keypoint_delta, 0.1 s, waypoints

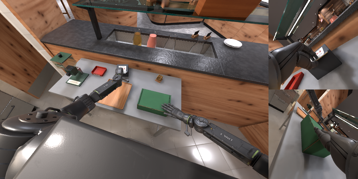R 261 660 219, -21 94 28, -69 -35 63, 25, tips 47 87 62, 22 120 81, 4 129 85, -15 122 82, -33 103 71. L -119 619 616, -1 82 58, 1 58 -82, 6, tips 13 -30 104, 21 -47 106, 6 -49 105, -9 -34 55, -18 -33 49. Base. Head 17 56. Camera 1502, 0 83 56, 100 0 0

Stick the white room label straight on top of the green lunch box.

R500501502497498499503502493t499501500i500499501m500498502r500500500l500500500 L500488501499498504499505494t500494498i499505498m500503498r500500498l500500499 B500500500 E498499
